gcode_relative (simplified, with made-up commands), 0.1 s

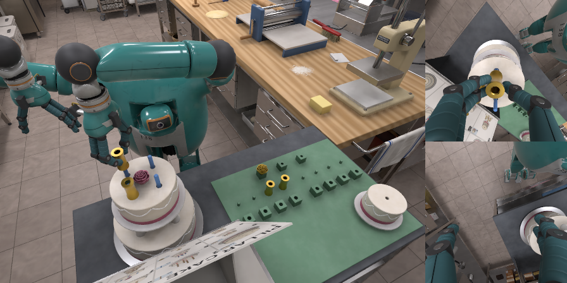R 261 -278 297, 0 0 -100, 0 100 0, 126, tips 0 -75 146, 12 74 147, -12 74 147. L 427 -37 336, 2 2 -100, -89 46 -1, 17, tips 0 18 145, 12 -16 146, -12 -15 147. Base. Camera 854 168 786, -71 4 -71, 8 100 -2

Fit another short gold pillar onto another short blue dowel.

T2 G91 G1 X0.0 Y-0.1 Z-8.4 A0.0 B0.0 C0.0 S1.9
